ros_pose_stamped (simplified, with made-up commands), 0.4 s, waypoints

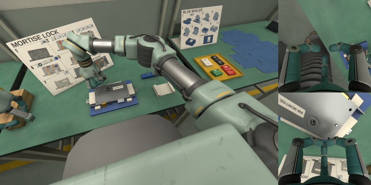R 526 96 66, 0 0 -100, -1 100 0, 5, tips 0 -11 132, 9 5 132, -10 4 131. L 347 329 169, 0 0 -100, 100 4 0, 25, tips 0 21 132, 18 -10 133, -18 -10 133. Base. Camera 95 -17 537, 54 -17 -82, -29 -96 0
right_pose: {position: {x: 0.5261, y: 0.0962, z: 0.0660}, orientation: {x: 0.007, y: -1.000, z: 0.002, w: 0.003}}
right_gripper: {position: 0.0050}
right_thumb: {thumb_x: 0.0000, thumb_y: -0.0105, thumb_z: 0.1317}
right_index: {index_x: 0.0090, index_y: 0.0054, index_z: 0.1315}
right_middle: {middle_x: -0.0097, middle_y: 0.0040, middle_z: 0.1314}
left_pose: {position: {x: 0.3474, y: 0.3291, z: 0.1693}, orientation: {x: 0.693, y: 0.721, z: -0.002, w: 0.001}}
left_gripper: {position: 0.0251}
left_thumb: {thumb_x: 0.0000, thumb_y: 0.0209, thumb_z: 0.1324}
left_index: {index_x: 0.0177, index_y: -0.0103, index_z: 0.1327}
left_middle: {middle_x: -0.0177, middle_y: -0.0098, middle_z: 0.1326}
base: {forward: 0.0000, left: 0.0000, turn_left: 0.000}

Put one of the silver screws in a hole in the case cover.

right_pose: {position: {x: 0.5239, y: 0.1112, z: 0.0529}, orientation: {x: -0.002, y: -1.000, z: 0.002, w: 0.001}}
right_gripper: {position: 0.0000}
right_thumb: {thumb_x: 0.0000, thumb_y: -0.0089, thumb_z: 0.1304}
right_index: {index_x: 0.0061, index_y: 0.0032, index_z: 0.1295}
right_middle: {middle_x: -0.0067, middle_y: 0.0030, middle_z: 0.1304}
left_pose: {position: {x: 0.3475, y: 0.3284, z: 0.1696}, orientation: {x: 0.693, y: 0.720, z: -0.001, w: 0.000}}
left_gripper: {position: 0.0252}
left_index: {index_x: 0.0182, index_y: -0.0098, index_z: 0.1327}
left_middle: {middle_x: -0.0172, middle_y: -0.0092, middle_z: 0.1326}
